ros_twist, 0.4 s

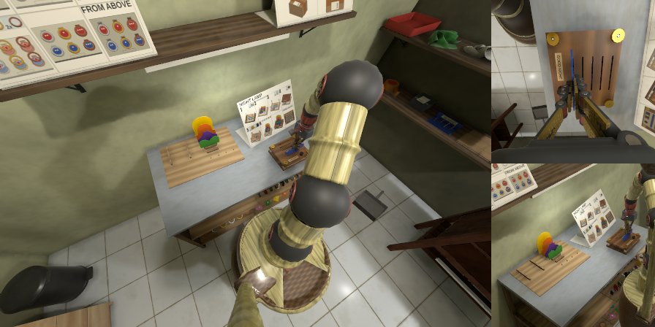R 410 -394 111, 0 0 -100, 100 0 0, 2. Base. Camera 36 153 874, 47 -26 -85, -49 -87 0

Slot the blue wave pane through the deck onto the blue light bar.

twist: {linear: {x: 0.000, y: 0.004, z: 0.000}, angular: {x: 0.00, y: 0.00, z: 0.00}}
gripper: {position: 0.000}
cmd_vel: {linear: {x: 0.000, y: 0.000}, angular: {z: 0.000}}
